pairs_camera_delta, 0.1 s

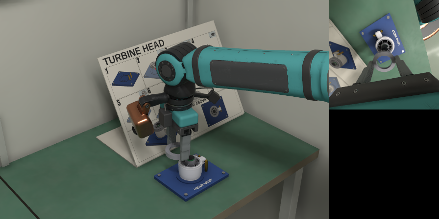R 32 93 1207, 0 87 50, 43 45 -78, 59. Camera 787, -1 -86 -50

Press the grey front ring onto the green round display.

position x=+31 y=+9 z=+10 rotation rx=+0.2 ry=+0.3 rz=-0.5 grip=-10
